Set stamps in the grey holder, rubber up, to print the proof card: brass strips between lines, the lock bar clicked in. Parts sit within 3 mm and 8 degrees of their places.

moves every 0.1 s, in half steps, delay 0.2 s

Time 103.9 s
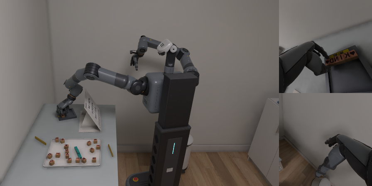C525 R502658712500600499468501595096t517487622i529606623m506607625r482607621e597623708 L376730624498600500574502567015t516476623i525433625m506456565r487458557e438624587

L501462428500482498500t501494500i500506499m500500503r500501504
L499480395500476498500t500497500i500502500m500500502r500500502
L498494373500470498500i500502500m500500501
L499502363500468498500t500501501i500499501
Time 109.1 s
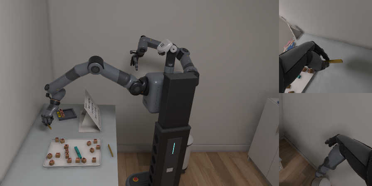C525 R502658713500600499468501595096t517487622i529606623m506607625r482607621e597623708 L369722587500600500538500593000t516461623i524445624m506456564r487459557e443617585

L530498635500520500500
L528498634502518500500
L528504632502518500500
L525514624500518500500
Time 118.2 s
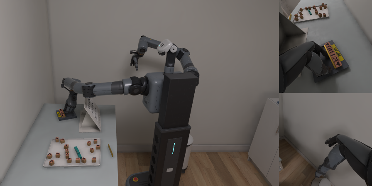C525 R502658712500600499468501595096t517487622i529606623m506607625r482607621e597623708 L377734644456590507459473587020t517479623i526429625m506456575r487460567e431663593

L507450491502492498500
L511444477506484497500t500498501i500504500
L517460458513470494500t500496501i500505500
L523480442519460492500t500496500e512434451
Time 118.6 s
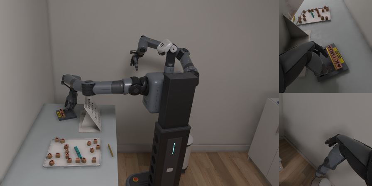C525 R502658713500600499468501595096t517487622i529606623m506607625r482607621e597623708 L379725642457590506453472584020t517479623i526429625m506456575r487460567e431656590

L526490435519456490500t500496499i500505499e519400460
L527492443517460490500t500498500i500501500e525370493
L527498459515466490500e530362536
L522500467513470492500e532384550
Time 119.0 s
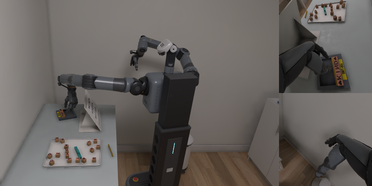C525 R501658712500600499468501595096t517487622i529606623m506607625r482607621e596623708 L384722629460592505429466562012t517474623i525435625m506456575r487460567e435636583

L515498464513470494500i500499500e530420536
L513498457513468494500e526444519
L516498454513468494500e523458509
L524498436517456492500e526458499
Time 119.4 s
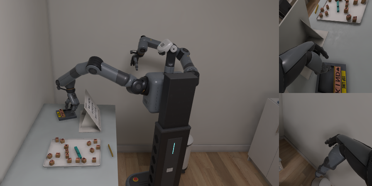C525 R502658713500600499468501595096t517487622i529606623m506607625r482607621e597623708 L389721621464593505415465538013t517474624i525433625m506456575r487460567e441617591

L535498414522438489500
L543496396526424487500
L550496385528414485500
L553498378528406483500e529474477
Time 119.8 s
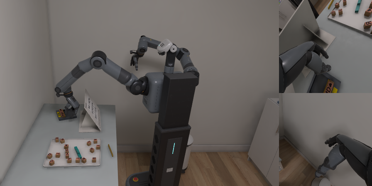C525 R502658713500600499468501595096t517487622i529606623m506607625r482607621e597623708 L395721605468595504405469497013t517474624i525433625m506456575r487460567e448608588

L554498376526404483500
L554498376522404485500
L553498378520402486500
L553498378518402486500
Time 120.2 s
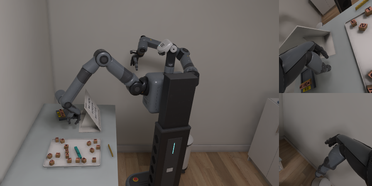C525 R502658712500600499468501595096t517487622i529606623m506607625r482607621e597623708 L408720575478598503436488424013t517474624i525433625m506456575r487460567e453605583

L553498378518402486500
L551500377514402486500
L552500375512402485500e462548495
L552498375508402487500e449568502
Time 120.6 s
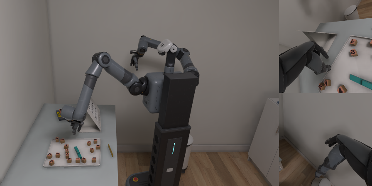C525 R502658712500600499468501595096t517487622i529606623m506607625r482607621e597623708 L419720552486599503494502400013t517474624i525433625m506456575r487460567e450609578

L552498375506402487500e453578492
L553504378504402486500e467578476
L553514382501404488500
L547520395501414490500
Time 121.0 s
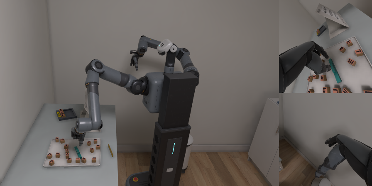C525 R502658713500600499468501595096t517487622i529606623m506607625r482607621e597623708 L430719525495600501563504422013t517474624i525433625m506456575r487460567e441625576

L534522424499438494500
L520522456499462496500
L508514481
hold
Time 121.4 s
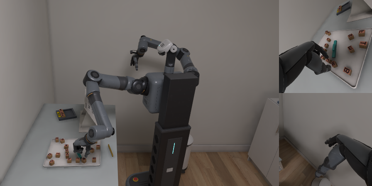C525 R502658712500600499468501595096t517487622i529606623m506607625r482607621e597623708 L438723508499600500592501460013t517474624i525433625m506456575r487460567e439636570

hold
L499506508500498500500
L499512512500496500500
L496522518500496500500
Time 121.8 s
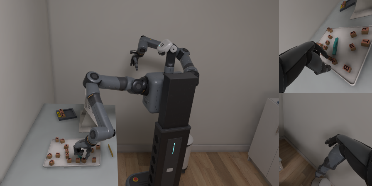C525 R502658712500600499468501595096t517487622i529606623m506607625r482607621e597623708 L438725508500600500593500463013t517474624i525433625m506456575r487460567e439636570

L498528520500496500500
L498530516500496500500
L499528508t500496500i500503500
L500522502t500494500i500505500
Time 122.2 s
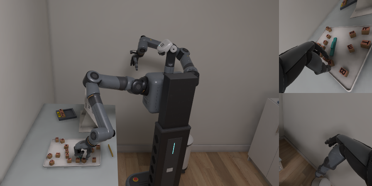C525 R502658712500600499468501595096t517487622i529606623m506607625r482607621e597623708 L438730511500600500594500465013t517474624i525433625m506456575r487460567e439636571

L500514500i500506500
L500506500t500497499i500503499
Lt501494498i500506498m500500498r500500499
Lt501490497i499509497m500500497r500500497
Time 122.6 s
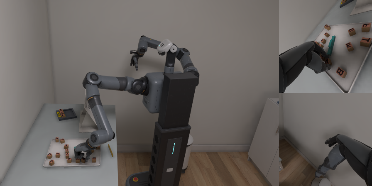C525 R502658712500600499468501595096t517487622i529606623m506607625r482607621e597623708 L438733511500600500594500465008t517471624i525436625m506456575r487460567e439638570

Lt501489497i499510497
Lm500500497r500500497
Li499510497m500500497r500500497
L500498500t503490498m500500497r500500497
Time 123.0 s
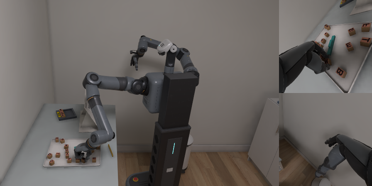C525 R502658712500600499468501595096t517487622i529606623m506607625r482607621e597623708 L438733512500600500594500465006t516469623i525437625m506456572r487460564e439638570

L500488500m500500497r500500497
L500476500
L500456502500502500500m500500497r500499497
L499440508500508498500
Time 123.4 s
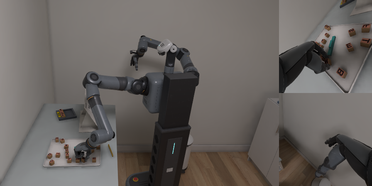C525 R502658712500600499468501595096t517487622i529606623m506607625r482607621e597623708 L437731511500600500594500465006t516469624i525437625m506456568r487460560e439636571

L491444523500526500500m500500497r500499498
L480460544500548500500
L470480567500572500500t503490497m500499498r500499499
L464492582500590500500
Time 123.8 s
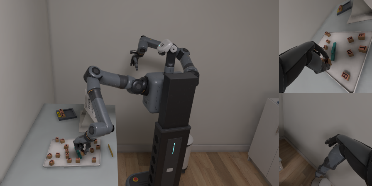C525 R502658712500600499468501595096t517487622i529606623m506607625r482607621e597623708 L435720517500600499585500448006t516469624i525437625m506456565r487459558e440627575

L461498590502600500500
L460500592502600498500
L458500594500602498500
L458500594500602500500
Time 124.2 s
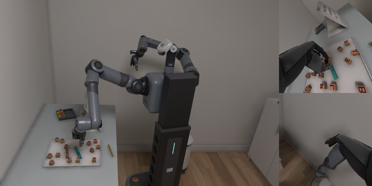C525 R502658712500600499468501595096t517487622i529606623m506607625r482607621e597623708 L426719538500600499524499403007t516469623i525437625m506455564r487458557e443619580

L458500592502602500500
L458500592502600498500
L458500592500600498500
L458500592500602500500e501492522
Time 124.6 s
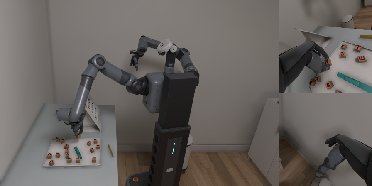C525 R502658712500600499468501595096t517487622i529606623m506607625r482607621e597623708 L419719555500600500459500409007t516469623i525437625m506455564r487458557e445613585

L458500592502602500500e497496522
L458500592500600498500
L456498591500598500500
L458500592500600500500
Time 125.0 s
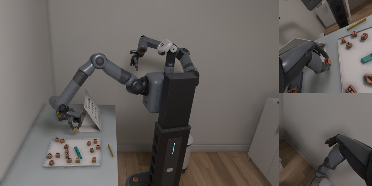C525 R502658712500600499468501595096t517487622i529606623m506607625r482607621e597623708 L408719577500600500404500471007t516469623i525437625m506455564r487458557e445612589

L459500590500600500500
L459500590500598500500
L458500592500598500500
L461500590498598500500e481536508
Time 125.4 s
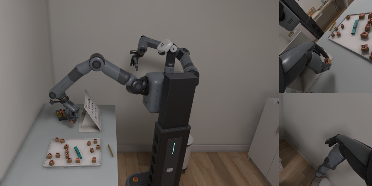C525 R502658712500600499468501595096t517487622i529606623m506607625r482607621e597623708 L401720594500600500406500535007t516469623i525437625m506455564r487458557e442616591

L463500584498592500500e481538508
L466500578500584500500e484532512
L464498578500584500500e495508540
L463500584500592500500
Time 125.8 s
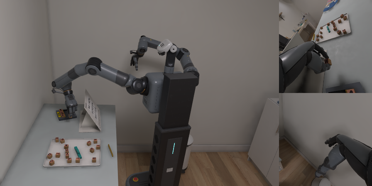C525 R502658713500600499468501595096t517487622i529606623m506607625r482607621e597623708 L392719613501600500450500586007t516469623i525437625m506455564r487458557e438623592

L464502594500598500500
L464502596500600500500
L462506592500600500500
L463516588502596500500
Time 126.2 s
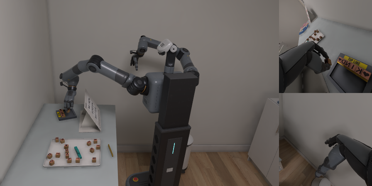C525 R502659713500600499468501595096t517487622i529606623m506607625r482607621e597623708 L383720634501600499526501596007t516469623i525437625m506455564r487458557e440621606

L469524573502580500500
L480524550502556500500
L490518529502532500500
hold
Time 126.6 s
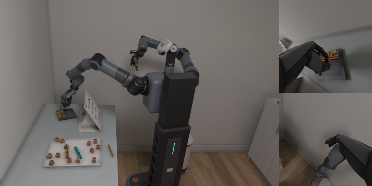C525 R502658712500600499468501595096t517487622i529606623m506607625r482607621e597623708 L377724646501600499568500573007t516469623i525437625m506455564r487458557e441621613

L500502500
L500500498
hold
L500504500500502502500
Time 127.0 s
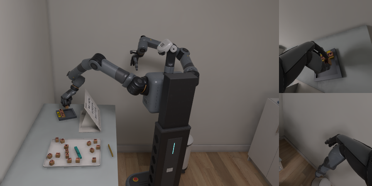C525 R502658712500600499468501595096t517487622i529606623m506607625r482607621e597623708 L377725648501600500572500569007t516469623i525437625m506455564r487458557e441621613

L500510502501506504500
L500518502501508504500
L500526500
L502530500
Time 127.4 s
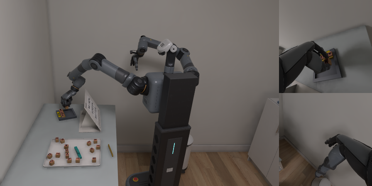C525 R502658712500600499468501595096t517487622i529606623m506607625r482607621e597623708 L377728648498600500575501566007t516469623i525437625m506455564r487458557e441622614

L500526500e505510527
L500518504e512502536
L499508506e515498540
L499502506e514496532
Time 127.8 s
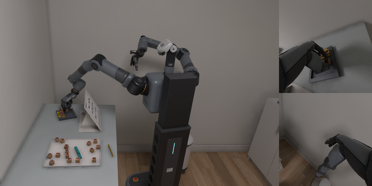C525 R502658712500600499468501595096t517487622i529606623m506607625r482607621e597623708 L377733648498600500575501566007t516469623i525437625m506455564r487458557e442623619

Le508498517
hold
hold
hold
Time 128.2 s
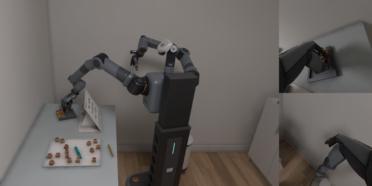C525 R502658713500600499468501595096t517487622i529606623m506607625r482607621e597623708 L376733649498600500575501566007t516469623i525437625m506455564r487458557e444623624

L500500500
hold
Lt502495499i500506498
Lt500501500i500501500
L500498500i500499500
Lt500501500i500498500
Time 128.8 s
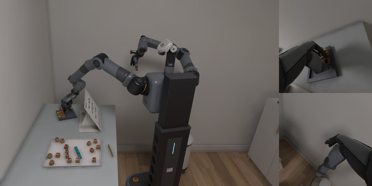C525 R502658712500600499468501595096t517487622i529606623m506607625r482607621e597623708 L376733649498600500575501566008t517470623i525437625m506455564r487458557e444623624

Lt500502500i500498500
Lt500503500i500497500
L500496500t500505500i500496500m500501504r500501504
L500488500m500500506r500502506
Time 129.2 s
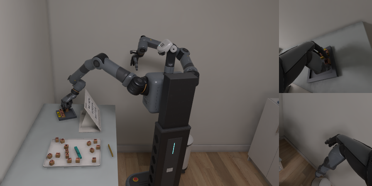C525 R502658712500600499468501595096t517487622i529606623m506607625r482607621e597623708 L376733649498600500575501566011t516472624i525434625m506455564r487458557e444623624

L500472498m500500506r500502507e493488473
L501452494m500500506r500501505e488480448
L501444474500496498500m500501505r500500504e487478426
L505452444499494496500m500501504e488480414
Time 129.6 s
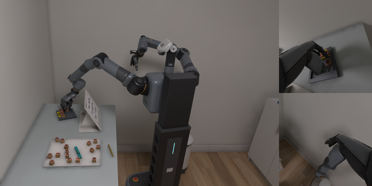C525 R502658713500600499468501595096t517487622i529606623m506607625r482607621e597623708 L376727649498600500575501566017t516476624i526431625m506455571r487460564e443620618

L511470411497490496500e495480409
L516488385495488493500m500500501e504476420
L518498371495486493500
L521500366495486493500
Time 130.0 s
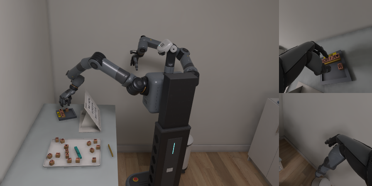C525 R502658712500600499468501595096t517487622i529606623m506607625r482607621e597623708 L378720635501600499572500570016t516476624i526431625m506456574r487460566e442615599

L521500362493484491500
L519498361493484491500
L519498363495486493500
L519498363495486493500
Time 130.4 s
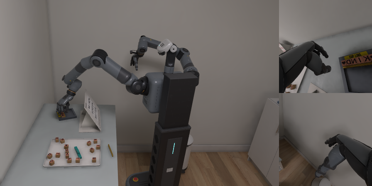C525 R502658713500600499468501595096t517487622i529606623m506607625r482607621e597623708 L383720603507600496563499578016t516476624i526431625m506456575r487460566e448607594

L519498365493486493500
L519498363493484493500
L519498363493484493500
L519498365493486493500
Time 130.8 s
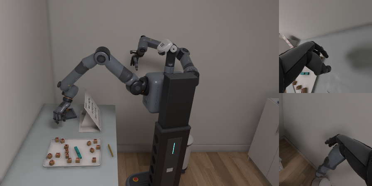C525 R502658712500600499468501595096t517487622i529606623m506607625r482607621e597623708 L386720577512599493556499583016t516476624i526431625m506456575r487460566e451604591

L519500365493486493500
L519500365495486493500
L521500366495486493500
L519498365493486495500e484526482
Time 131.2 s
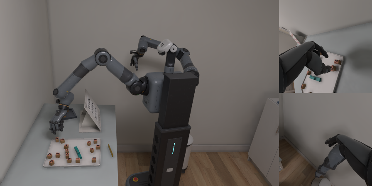C525 R502658712500600499468501595096t517487622i529606623m506607625r482607621e597623708 L391720548518598490546500589016t516476624i526431625m506456575r487460566e451606585

L518502369493486495500
L518512371493488495500
L516522391492490497500
L512524423494492499500
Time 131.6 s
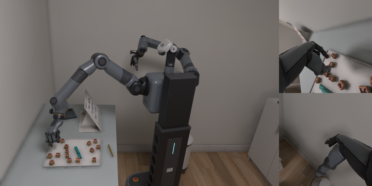C525 R502658713500600499468501595096t517487622i529606623m506607625r482607621e597623708 L395721516524596488536503593016t516476624i526431625m506456575r487460566e447613580

L505518456496496500500
L502508484
hold
hold
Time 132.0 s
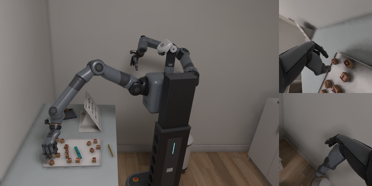C525 R502658712500600499468501595096t517487622i529606623m506607625r482607621e597623708 L397724504526596486532505594016t516476624i526431625m506456575r487460566e444619577

hold
L498506498
L497512496500498500500
L493522495
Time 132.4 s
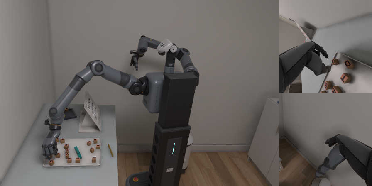C525 R502658712500600499468501595096t517487622i529606623m506607625r482607621e597623708 L397724504525596486533505594016t516476624i526431625m506456575r487460566e443620577

L493530495500498500500
L495530495
L498526498t501497500i500503500
L500518500t500495500i499505500
